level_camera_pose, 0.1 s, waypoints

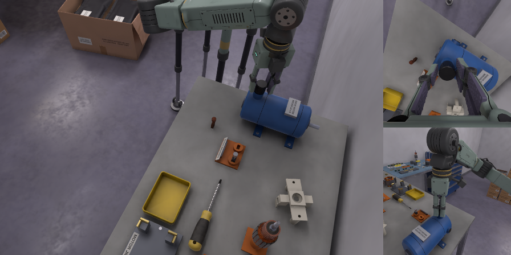R 218 612 536, 0 100 0, 99 0 13, 37. Camera 768, 3 84 54, 100 -4 0
R554653384500600500599500513037

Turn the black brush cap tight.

R554653384500600500582500558037
